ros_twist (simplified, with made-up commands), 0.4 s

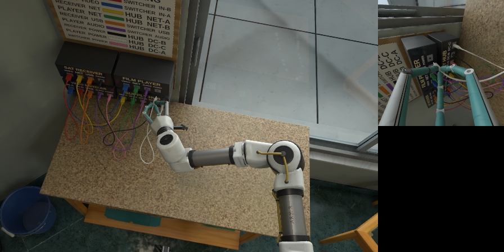R 671 273 293, 79 33 -52, -61 49 -62, 6, tips 0 -14 200, 7 1 199, -7 2 199. Base. Camera 43 148 1419, 45 -2 -89, 12 -99 8

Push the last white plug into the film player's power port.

twist: {linear: {x: 0.020, y: -0.006, z: 0.002}, angular: {x: 0.00, y: 0.03, z: 0.02}}
gripper: {position: 0.004}
thumb: {thumb_x: 0.000, thumb_y: 0.000, thumb_z: 0.000}
index: {index_x: 0.000, index_y: 0.000, index_z: 0.000}
middle: {middle_x: 0.000, middle_y: 0.000, middle_z: 0.000}
cmd_vel: {linear: {x: 0.000, y: 0.000}, angular: {z: 0.000}}
